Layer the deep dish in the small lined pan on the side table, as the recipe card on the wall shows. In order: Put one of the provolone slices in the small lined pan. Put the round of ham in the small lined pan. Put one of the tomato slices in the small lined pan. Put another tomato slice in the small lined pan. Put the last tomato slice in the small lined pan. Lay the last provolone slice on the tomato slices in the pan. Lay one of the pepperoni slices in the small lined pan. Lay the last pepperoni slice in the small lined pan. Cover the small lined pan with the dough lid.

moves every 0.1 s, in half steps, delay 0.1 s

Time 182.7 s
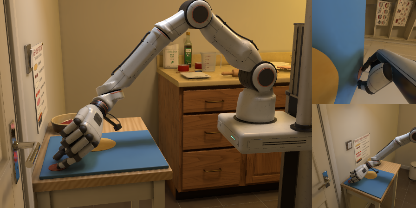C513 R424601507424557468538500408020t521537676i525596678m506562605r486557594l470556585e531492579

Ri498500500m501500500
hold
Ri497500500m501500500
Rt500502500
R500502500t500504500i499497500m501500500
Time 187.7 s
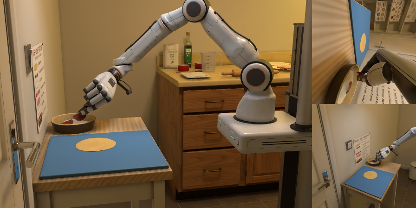C513 R421588607421557477528500404000t522557678i524577679m509564589r486560580l469559572e538487622

hold
hold
hold
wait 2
R503498497
hold
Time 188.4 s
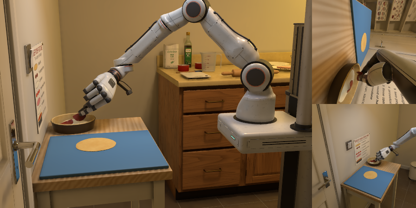C513 R421588607421557478527500404000t522557678i524577679m509564589r486560580l469559572e538487622

hold
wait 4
R497512514
R492526530
R491532539
R492528538
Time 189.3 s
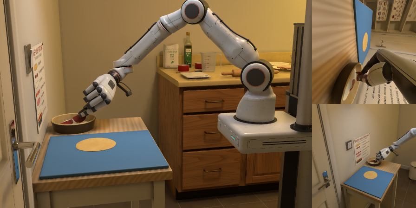C513 R420592611421557478527500404000t522557678i524577679m509564589r486560580l469559572e535491625

R495522530500502500500
R497516520
R498506510
hold
R501498499
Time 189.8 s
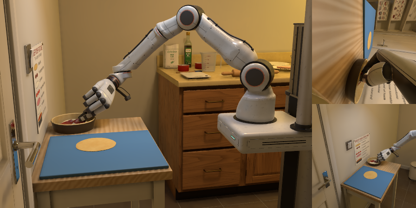C513 R418597617421557478527500404000t522557678i524577679m509564589r486560580l469559572e533495628

hold
hold
Rt500511495i501488495m500500503r500499502l501499502
Rt500498498i499502498m500499506r500499505l501499505
Rt499489499i498510499m500496511r500499509l502496508
Rt500488500i499511499m500498512r500498506l501497509
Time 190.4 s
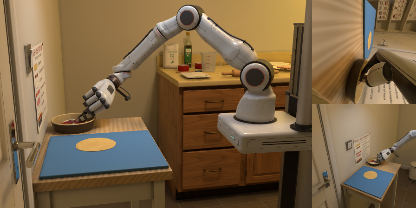C513 R418597617421557478526500404000t521555676i523579678m509563594r486559584l470558576e533495628

Rt500489500i499510500r500499503
Rt500496500i499504500m500500503r500500503l500500504
Rt500500501i500501500m500501502r500500503
Rt500501500
Rt500501500i500499500r500499502
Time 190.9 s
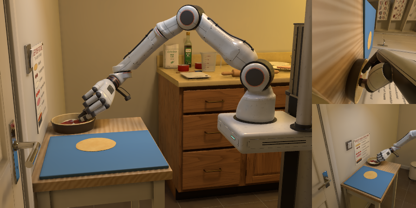C513 R418597617421557478526500404010t521544677i522589678m509562605r486558591l470555584e533495628

Rr500499502
hold
hold
R501472499t500496500i499504500
R504448496t500491500i499509500
R515432475500498500500t500486500i499514500
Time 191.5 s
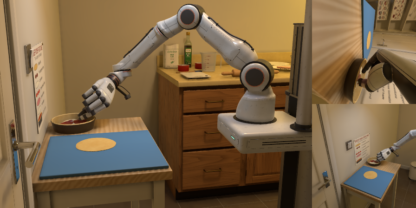C513 R419592617421557478526500404015t521541677i522591678m509562606r486557593l470555585e535492627

R527438447t500488500i500512500
R538462422
R546490406500498500500
R550506402
R552506401500496500500
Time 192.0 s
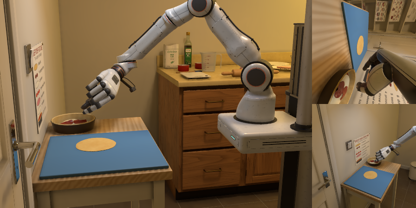C513 R429585596421558478527500404032t521529677i522603678m509562606r486557593l470555585e544480616

R552508401
R550512402
R549520409499496501500
R544524419
R531524440
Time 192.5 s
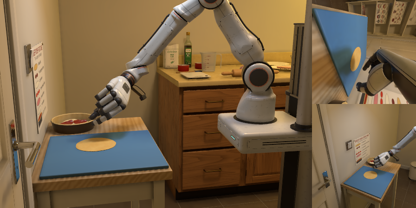C513 R441589571421557477529501404033t521529677i522603678m509562606r486557593l470555585e550474606

R521516464499498499500
R510508485
hold
hold
hold
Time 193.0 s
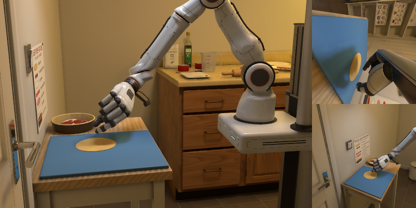C513 R444592566422557476529500404033t521529677i522603678m509562606r486557593l470555585e550474604

hold
hold
R494516497
R487532495
R487540495
R492534497
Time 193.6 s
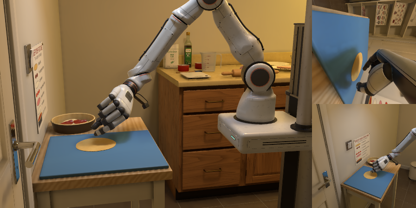C513 R442597565422558476530500405033t521529677i522603678m509562606r486557593l470555585e545477604

R499526499
R500518500
R503508500
hold
Rt501500500i500501501
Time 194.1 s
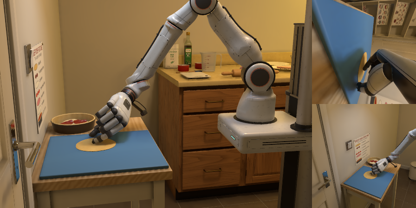C513 R441602564422557475530500405033t521529677i521603677m509562606r486557593l470555585e542480604

hold
R501504501t501504500i500499501
Rt501505500i501495500
Rt501505500i501494500
Rt501505500i501493500
Rt501504500i501493500
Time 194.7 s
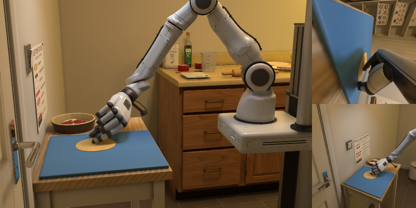C513 R441601564422557475530499405027t520534677i521602679m509562605r486557593l470555585e542480604

Rt501504500i501492499
Rt501504500i501491499
Rt501504500
Rt501504500
Rt501505500i501493500
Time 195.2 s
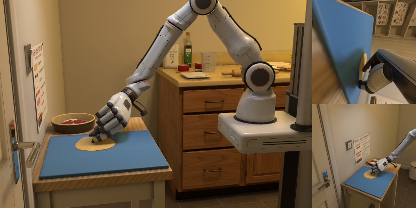C513 R441602564422557475530499405019t520539677i521596678m509562605r486557593l470555585e542480604

Rt501505500
Rt501505500i501498500
Rt501505500
Rt501505500
Rt501505500
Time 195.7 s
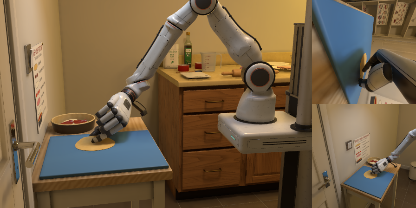C513 R441601564422557475530499405013t521545677i521596679m509562606r486557593l470555585e542480604

Rt501505500
Rt501505500
Rt501505499
Rt501505499
Rt501505500
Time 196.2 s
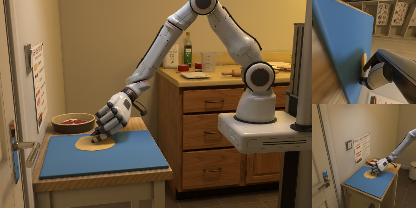C513 R441601564422557475530499405006t521551676i521596679m509562606r486557593l470555585e542480604

hold
Rt500503500
Rt501505500
hold
Rt501504500
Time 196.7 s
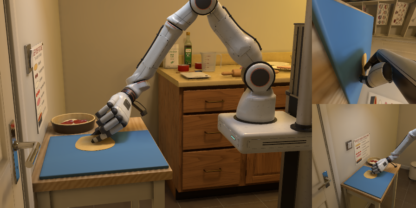C513 R441601564422557475530499405001t521557677i521596679m509562606r486557593l470555585e542480604

Rt501505499
hold
Rt501504500
hold
Ri501496499
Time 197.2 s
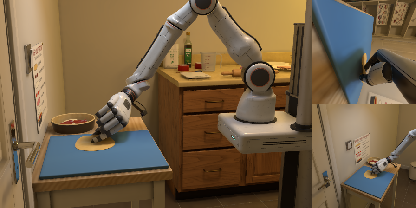C513 R441601564422557475530499405000t521562677i521596679m509562606r486557593l470555585e542480604

Rt501504498i502489498m500499499r500500499l500500499
Rt501510496i502483496m500499495r500500496l500500496
Rt502513494i503481495l501500496
Rt501510496m500500495r500500496l501501496
Rm500500495r499500496l501501496
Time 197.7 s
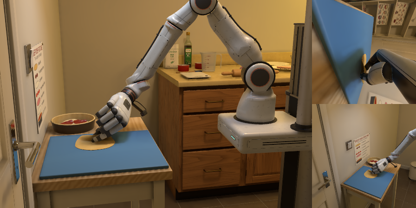C513 R441601564422557475530499405000t522567675i522588677m509562601r486557589l470556580e542480604

Rr499500496
R503502503m500500496r500501496l500501497
Rm500500496r500501496l500501497
Rm500500496r500501496l500501497
Rm500500496l500501497
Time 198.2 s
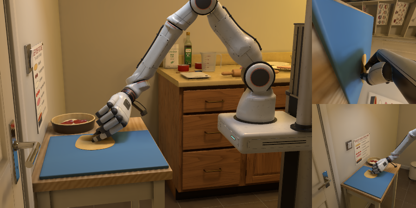C513 R441601564422557475530499405000t522567675i522588677m510562594r486558583l469557575e542480604

Rm499501496r499502498
Rl500501498
Rm500502498r500502499l500501499
Rr500502499
R503500500r500502499
R503488500
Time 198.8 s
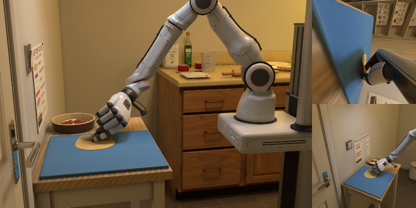C513 R441601564422557475530499404000t522567675i522588677m510564589r486561580l469559572e542480604

R503472497
R504444493
R506420492
R506404489
R502396490
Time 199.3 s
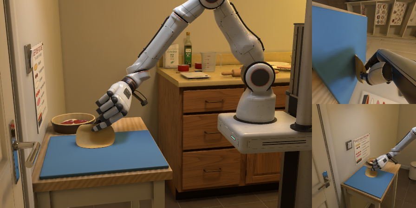C513 R442586563422557476530500404000t522567675i522588677m510564589r486561580l469559572e553472602

R490396507
R474410528
R455444554499502501500
R439476575
R433496586500502500500
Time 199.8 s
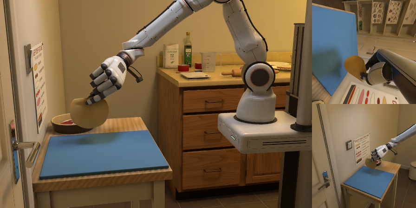C513 R433567572422557476529500404000t522567675i522588677m510564589r486561580l469559572e557470605

R433500586500504500500
R443500574
R456500559
R469498540
R481498526
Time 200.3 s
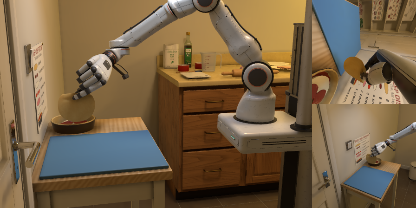C513 R418567590422558477528499404000t522567675i522588677m510564589r486561580l469559572e545478612

R491498514
hold
hold
R503498497501502501500
R501498499
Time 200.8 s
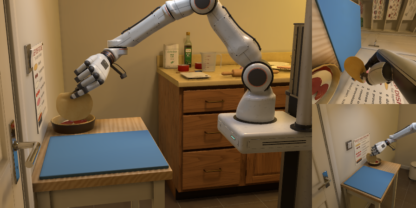C513 R417567592421557478527500404000t522567675i522588677m510564589r486561580l469559572e544479613

hold
hold
hold
hold
hold
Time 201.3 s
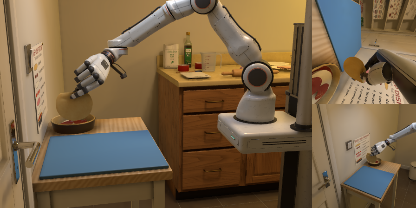C513 R417567592421557478527500404000t522567675i522588677m510564589r486561580l469559572e545479613

hold
hold
hold
hold
hold
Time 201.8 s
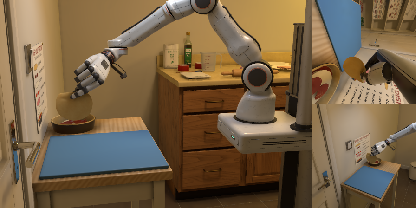C513 R417567592421557478527500404000t522567675i522588677m510564589r486561580l469559572e545479613

hold
hold
hold
hold
hold
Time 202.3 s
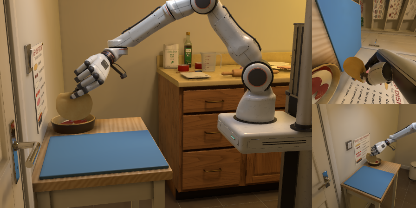C513 R417567592421557478527500404000t522567675i522588677m510564589r486561580l469559572e545479613

hold
hold
R500512514
R495528530
R491540539
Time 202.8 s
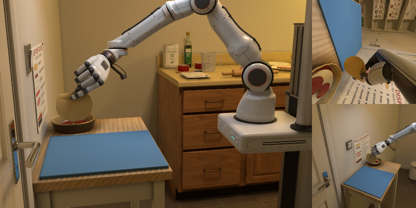C513 R416570595421557478527501404000t522567675i522588677m510564589r486561580l469559572e543481614

R489544544
R489546546
R489544546
R489542546
R489542546
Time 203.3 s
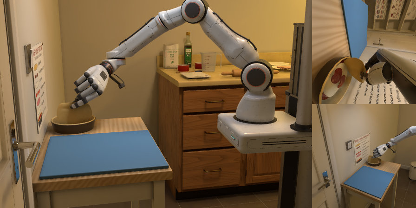C513 R413582607421557478527500404000t522567675i522588677m510564589r486561580l469559572e535489621

R491544548
R491542548500502500500
R491538542
R491532537
R495524527
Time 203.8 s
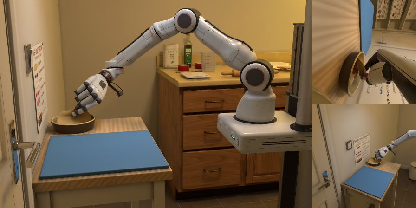C513 R409594619421557478527500404000t522567675i522588677m510564589r486561580l469559572e529499628

R498514518
R500506508
R500500503
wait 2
Rt501509497i502488497
Rt500502499i501490498m499500503r500499502l501499502
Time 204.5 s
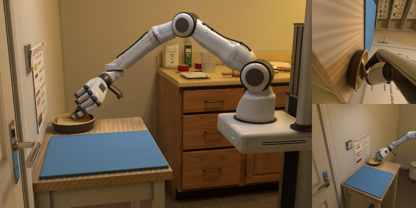C513 R409596622421557478526500404000t522567675i522588677m510564589r486561580l469559572e528502630

Rt500488501i500496500m499499506r500495505l501499505
Rt500480502i500500501m500496512r500497512l501497510
Rt500480502m500498512r500498510l500498506
Rt499488501
Rm499502505r500500503l500500502
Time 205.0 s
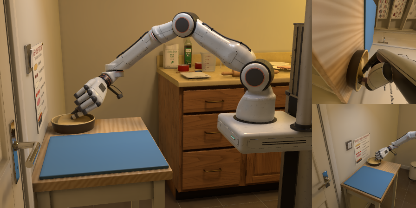C513 R409596621421557478526500404008t521545677i522588678m509561603r486557592l469556581e528502630

Rt500500499m500501503r500500502
Rt500501500l501500502
Rl501500502
hold
Rl501499501
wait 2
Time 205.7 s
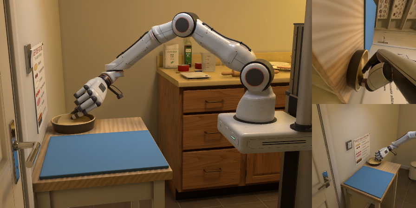C513 R409596621421557478526500404008t521545677i522588678m509562606r486557594l470555584e528502630

hold
hold
hold
R503484503489500497500
R504472507479498495500
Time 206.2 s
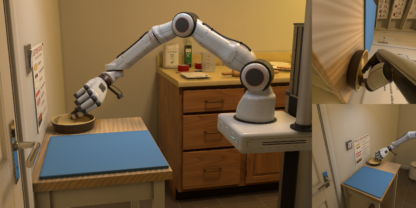C513 R409596621421557478526499404008t521545677i522588678m509562606r486557594l470555584e528502630

R504466504485498495500
R503470492493500498500
R506480477
R511496468
R511508465
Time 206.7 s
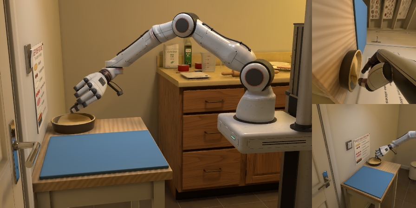C513 R410589619423557472526489404008t521545677i522588678m509562606r486557594l470555584e529501630

R509516469
R509524480
R504528490
R503524497
R501516504
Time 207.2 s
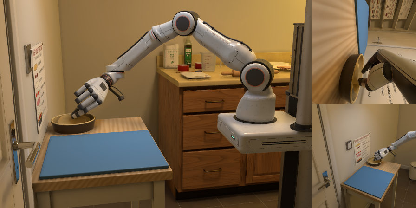C513 R411595614423557472526489404008t521545677i522588678m509562606r486557594l470555584e528501629

R498506513
R498504518
R498502518
R497500517
R497500514
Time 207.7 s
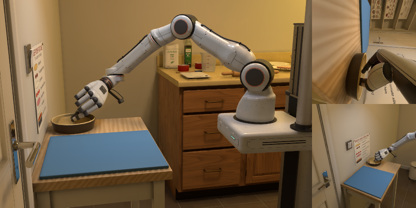C513 R410598617423557472527489404008t521545677i522588678m509562606r486557594l470555584e527504631

R498500510
R500498506
R501494501
R501482499
R503466497
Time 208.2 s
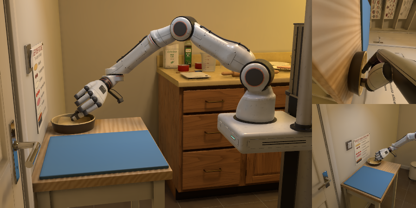C513 R410597619423557472527489404008t521546677i522588678m509562606r486557594l470555584e527505631

R504452496
R503450494
R502466496
hold
hold
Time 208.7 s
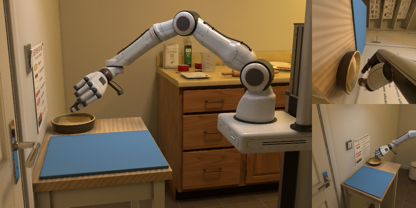C513 R410588619423557472526489404008t521546677i522588678m509562606r486557594l470555584e530500630

hold
hold
R508474500501500501500t500495500i499504500
R520450503503500500500t500489500i499510500
R546436511506500500500t500485500i499515500
